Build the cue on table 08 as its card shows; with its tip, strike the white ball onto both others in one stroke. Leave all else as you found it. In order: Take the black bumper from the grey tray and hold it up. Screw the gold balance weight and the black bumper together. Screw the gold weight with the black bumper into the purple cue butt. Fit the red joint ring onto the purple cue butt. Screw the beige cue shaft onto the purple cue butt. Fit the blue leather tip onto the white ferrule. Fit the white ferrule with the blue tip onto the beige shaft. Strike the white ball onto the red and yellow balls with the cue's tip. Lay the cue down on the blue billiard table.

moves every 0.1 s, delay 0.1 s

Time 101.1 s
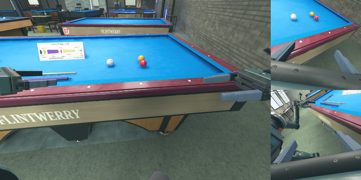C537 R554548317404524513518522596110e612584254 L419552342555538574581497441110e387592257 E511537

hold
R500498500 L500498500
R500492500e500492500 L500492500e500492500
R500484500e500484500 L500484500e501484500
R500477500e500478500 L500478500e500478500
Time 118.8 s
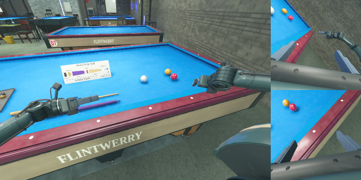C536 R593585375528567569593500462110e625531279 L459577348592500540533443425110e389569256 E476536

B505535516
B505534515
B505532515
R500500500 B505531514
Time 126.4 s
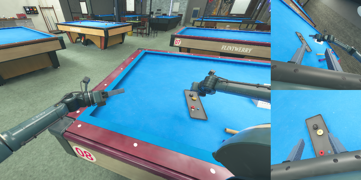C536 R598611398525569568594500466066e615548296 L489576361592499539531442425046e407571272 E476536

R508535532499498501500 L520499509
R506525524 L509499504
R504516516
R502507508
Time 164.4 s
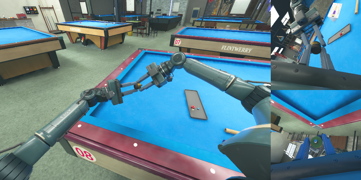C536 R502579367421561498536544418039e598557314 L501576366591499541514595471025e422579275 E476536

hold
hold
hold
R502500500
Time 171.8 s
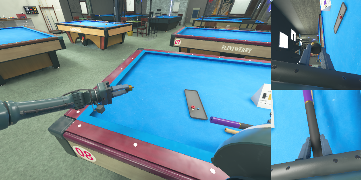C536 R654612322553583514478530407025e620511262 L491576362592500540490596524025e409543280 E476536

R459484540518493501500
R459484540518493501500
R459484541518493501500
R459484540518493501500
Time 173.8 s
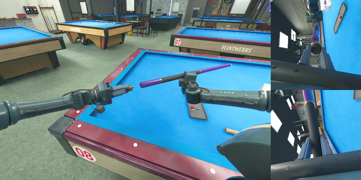C536 R570578397520507598502600492025e614547297 L491576362592500540490596524025e409543280 E476536

R489499496
R495499497
hold
hold
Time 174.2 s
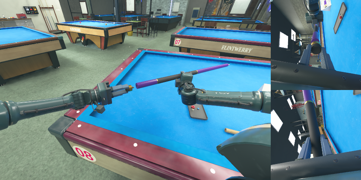C536 R566578396520507598501600493025e612549300 L491576362592500540490596524025e409543280 E476536

hold
L501499500
L503498501
L504498502
L503498502
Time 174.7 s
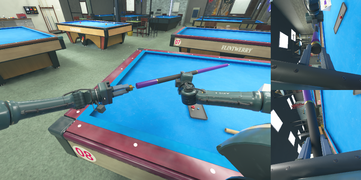C536 R566578396520507598501600493025e613549300 L492576362592500540490596524025e409543280 E476536

hold
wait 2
L502499500
L504499501
L505500502e507495503
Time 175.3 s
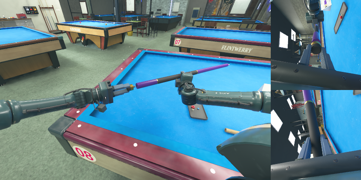C536 R566578396520507598501600493025e613549300 L493575362592500540490596524025e410543280 E476536

L505500502e507498504
L506499502
L506500502
L506500502
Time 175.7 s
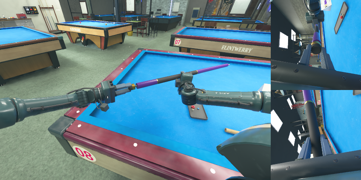C536 R566578396520507598501600493025e613549300 L495575363591500540490596524025e412543282 E476536

L507500502
L508500501
L508499501
L507499500500501500500
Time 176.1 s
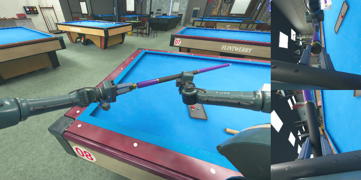C536 R567578396521507598502600493025e613549299 L496575364591500541489596524025e413543282 E476536

L507499500
hold
hold
L505500498
L504500498
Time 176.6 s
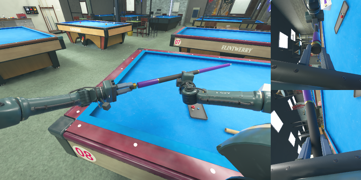C536 R568578397521507598502600493025e613549299 L496575365591500541489596524025e414543282 E476536

L501499497
L497499496
L495499495
L493500496
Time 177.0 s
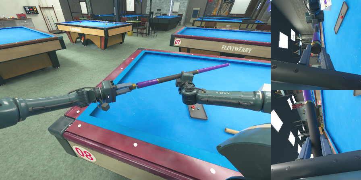C536 R566578396520507598501600493025e613549299 L495575364592500540490596524025e413543282 E476536

L494500497
L495500498
hold
hold
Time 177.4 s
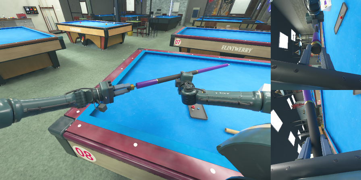C536 R566578396520507598501600493025e613549300 L493575362592500540490596524025e410542281 E476536

hold
L501500500
L502500501
L503500501
L503500501
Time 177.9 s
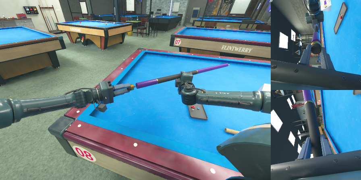C536 R566578396520507598501600493025e613549300 L493575362592500540490596524025e411542281 E476536

hold
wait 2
L500499500
L500499501
L502499501
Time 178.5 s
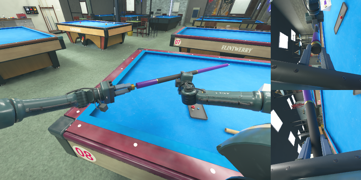C536 R566578396520507598501600493025e613549300 L494575363592500540490596524025e411543281 E476536

L503500501
L504500502
L505500502
L506500502
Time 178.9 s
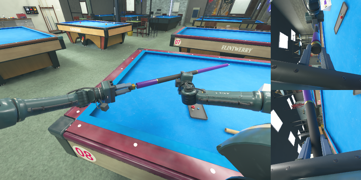C536 R566578396520507598501600493025e613549300 L495575364592500540490596524025e413543282 E476536

L505499502
L504499502
L503499501
hold
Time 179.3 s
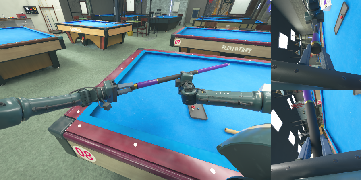C536 R566578396520507598501600493025e613549300 L497575364592500540489596524025e415543283 E476536

hold
R498500499497499498500 L502499500521500509500
R498500499494499497500 L502499500542500518500
R498499499493499496500 L501498500552501522500
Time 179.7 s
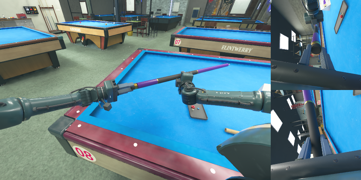C536 R566578396520508598502600491025e613549299 L498575365592500540485593535025e414544282 E476536

R497499499492499496500 L501498500553501523500e497508497
R498500499492499496500 L501498499553501523500
R498500499492499496500 L502499499553501523500
R498500499493499496500 L502499499553501523500
